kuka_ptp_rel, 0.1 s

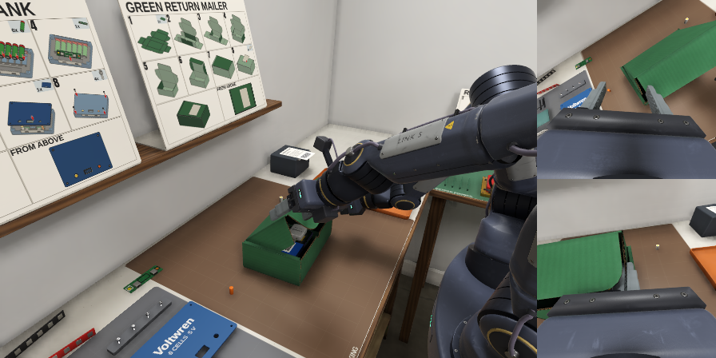R joints -71 62 -60 134 7 -46 36, 506 -94 109, 93 4 -37, 3 -100 -5, 2. L joints -19 6 -1 124 -66 20 31, 475 136 199, 69 -15 -70, -47 -83 -29, 72. Torso joints 451. Base. Camera 192 696 593, 46 -77 -45, -86 -52 0

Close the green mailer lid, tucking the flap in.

R: PTP_REL {A1 -0.11, A2 -0.21, A3 -0.14, A4 0.01, A5 -0.11, A6 0.18, A7 -0.06}
R: GRIP(0.0)
L: PTP_REL {A1 -3.07, A2 1.75, A3 -1.90, A4 -4.07, A5 10.41, A6 4.51, A7 -13.87}
SET_torso({t1 -1.1})
